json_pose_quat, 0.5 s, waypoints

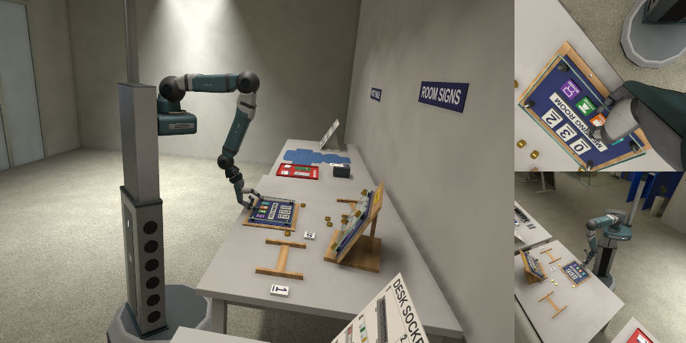R 338 -306 49, 72 -62 -31, -29 14 -95, 17, tips 15 26 124, 16 74 125, 6 43 73. Base. Camera -488 -1464 606, 55 79 -28, 83 -56 5
{"arm": {"position": [0.338, -0.306, 0.049], "rotation": [0.219, -0.367, 0.721, -0.545], "gripper": 0.017, "thumb": [0.015, 0.026, 0.124], "index": [0.016, 0.074, 0.125], "middle": [0.006, 0.043, 0.073]}, "base": [0.000, 0.000, 0.000]}

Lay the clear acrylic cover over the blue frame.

{"arm": {"position": [0.309, -0.279, 0.055], "rotation": [0.219, -0.368, 0.721, -0.544], "gripper": 0.028, "index": [0.015, 0.095, 0.124], "middle": [0.006, 0.044, 0.075]}, "base": [0.000, 0.000, -0.001]}
